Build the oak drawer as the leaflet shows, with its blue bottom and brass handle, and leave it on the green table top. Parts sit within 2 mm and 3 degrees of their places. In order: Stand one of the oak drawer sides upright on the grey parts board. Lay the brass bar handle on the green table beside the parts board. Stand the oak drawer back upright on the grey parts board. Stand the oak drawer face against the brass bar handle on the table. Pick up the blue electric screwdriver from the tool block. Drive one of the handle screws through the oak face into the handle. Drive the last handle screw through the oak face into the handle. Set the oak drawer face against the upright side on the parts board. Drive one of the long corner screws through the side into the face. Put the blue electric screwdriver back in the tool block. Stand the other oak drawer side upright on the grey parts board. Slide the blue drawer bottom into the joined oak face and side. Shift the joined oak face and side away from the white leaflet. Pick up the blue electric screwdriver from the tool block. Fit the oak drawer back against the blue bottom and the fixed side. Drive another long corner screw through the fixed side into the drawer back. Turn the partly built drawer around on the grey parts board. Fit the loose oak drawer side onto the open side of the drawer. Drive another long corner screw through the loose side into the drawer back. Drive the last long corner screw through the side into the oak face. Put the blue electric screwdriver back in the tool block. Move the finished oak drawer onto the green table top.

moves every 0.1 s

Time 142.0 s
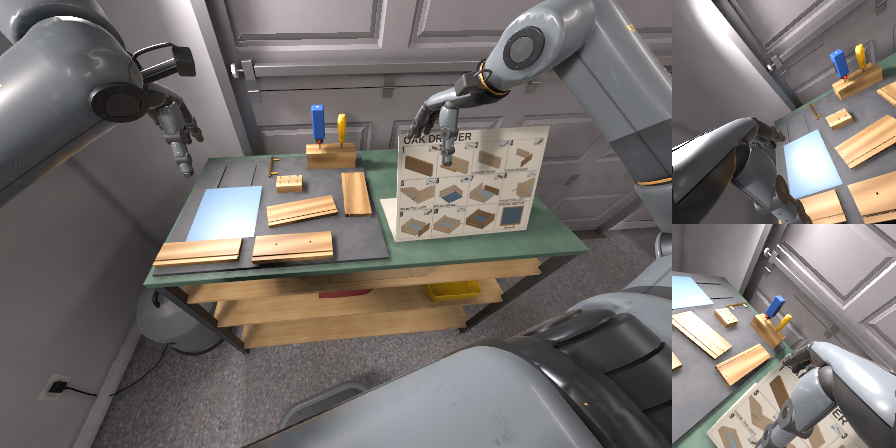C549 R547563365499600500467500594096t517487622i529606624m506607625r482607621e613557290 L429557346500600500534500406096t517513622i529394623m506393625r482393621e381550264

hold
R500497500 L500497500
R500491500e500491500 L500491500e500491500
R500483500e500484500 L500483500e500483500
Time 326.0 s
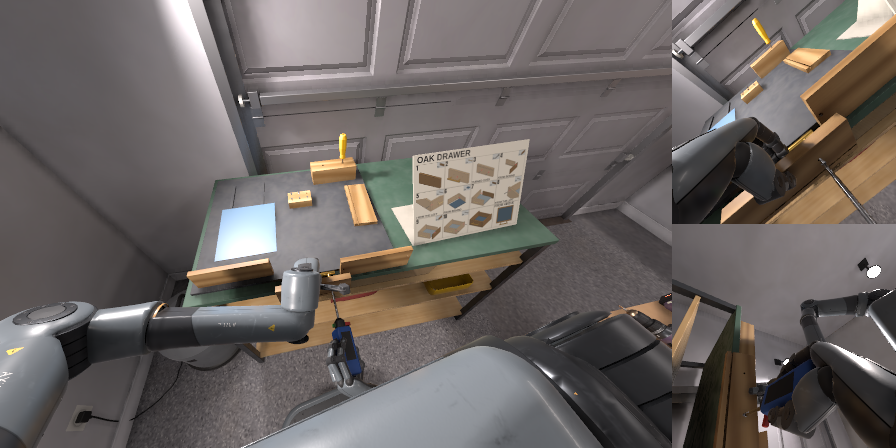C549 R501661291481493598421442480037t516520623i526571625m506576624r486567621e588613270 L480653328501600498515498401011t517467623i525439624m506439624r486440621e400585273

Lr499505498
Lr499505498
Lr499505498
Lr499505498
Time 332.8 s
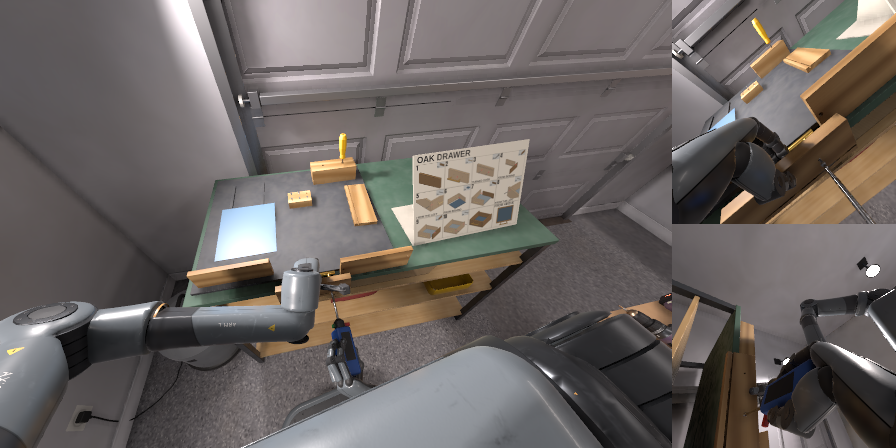C549 R501661291481493598421441481037t517520623i526571625m506575624r486567621e587613270 L480653328501600498515498401011t517466623i525438624m506439625r486440621e400585274

R498497504
R499497504
R500497504
hold
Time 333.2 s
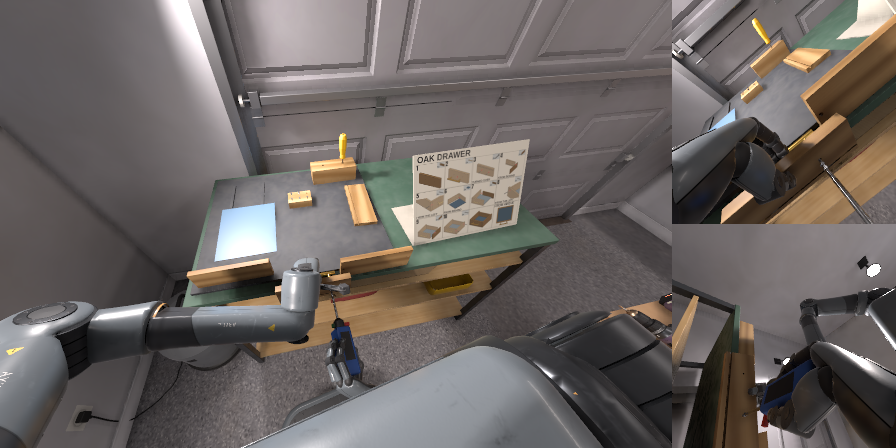C549 R501660291481493598421441481037t517520623i526571625m506575624r486567621e588613270 L480653328501600498515498401011t517466623i525438624m506439625r486440621e400585273

R501498505
R501498505
R501500504
R500502504
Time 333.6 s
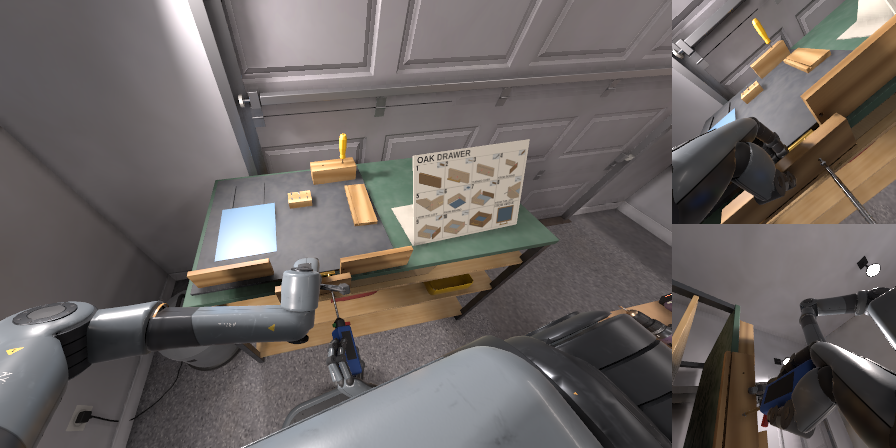C549 R501660291481493598421441481037t517520623i526571625m506575624r486567621e588613270 L480653328501600498515498401011t517466623i525438624m506439625r486440621e400585274

hold
R499500504
hold
hold
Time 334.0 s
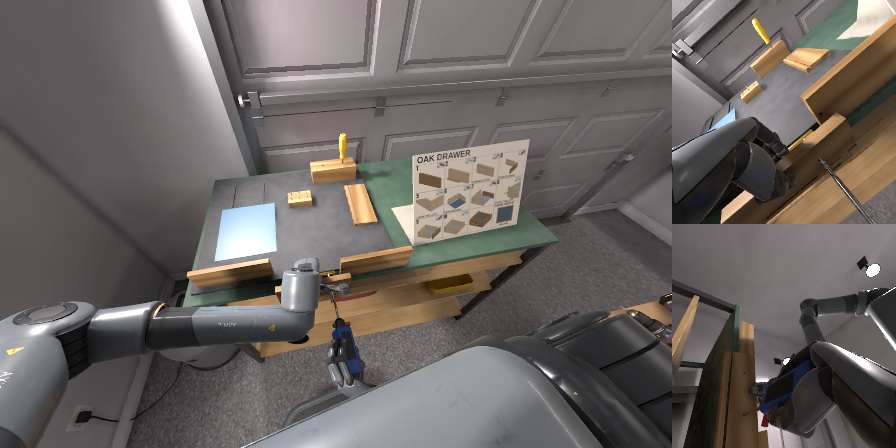C549 R501661291481493598421441481037t517520623i526571625m506575624r486567621e588613270 L480653328501600498515498401011t517466623i525438624m506439625r486440621e400585274

hold
hold
hold
Lm500513494r499505498
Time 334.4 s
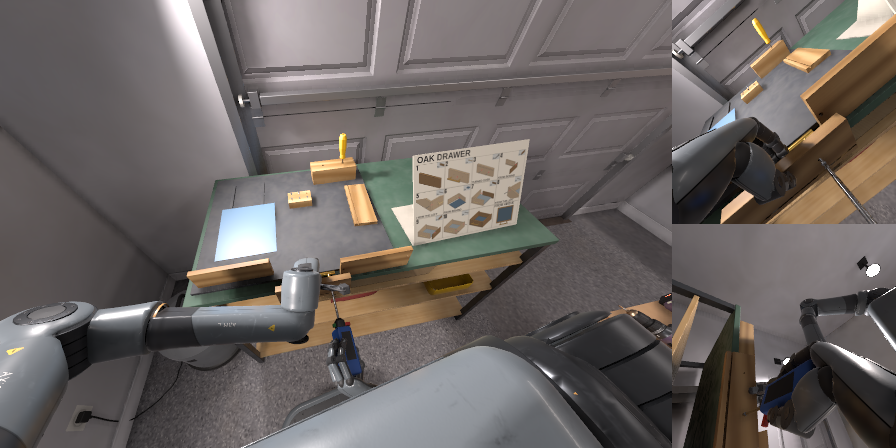C549 R501661291481493598421441481037t517520623i526571625m506575624r486567621e588613270 L480653328501600498515498401011t517466623i525438624m506439625r486440621e400585273

Lr499505498
Lr499505498
Lr499505498
Lr499505498
